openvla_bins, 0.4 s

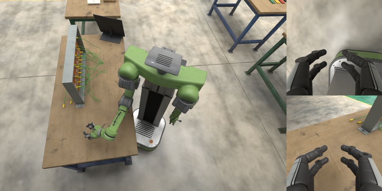R -419 265 1165, -80 4 59, 31 -82 49, 34, tips 18 -25 146, 18 25 147, -18 25 146, -18 -24 146. L 352 295 1827, 13 29 95, -37 90 -23, 40, tips 18 28 147, 18 -28 147, -18 -28 147, -18 28 147. Base. Camera 2112, 8 -49 -87

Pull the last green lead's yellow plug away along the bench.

55 83 153 135 148 207 69 128 128 128 128 128 128 128 128 128 128 128 128 128 128 128 128 128 128 82 128 128 128 128 128 128 128 128 128 128 128 128 128 128 128
